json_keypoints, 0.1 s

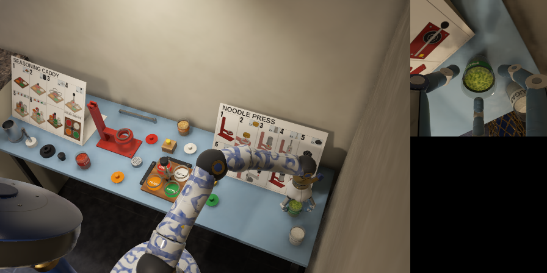R 442 -417 829, 0 -1 -100, -99 -11 0, 67, tips 0 -42 147, 36 21 147, -36 21 147. Base. Camera -314 -253 2195, 60 13 -79, 14 -99 -5
{"arm": {"points": [441.9, -416.3, 948.5, 485.3, -412.2, 828.6, 398.8, -421.9, 828.5], "thumb": [0.0, -41.7, 146.8], "index": [36.0, 20.7, 147.0], "middle": [-35.7, 20.6, 146.6]}, "base": [0.0, 0.0, 0.000]}

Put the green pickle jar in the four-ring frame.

{"arm": {"points": [441.9, -416.4, 948.6, 478.1, -413.1, 828.7, 406.1, -421.1, 828.6], "thumb": [0.0, -32.0, 146.8], "index": [31.0, 17.7, 147.0], "middle": [-27.7, 16.1, 146.6]}}
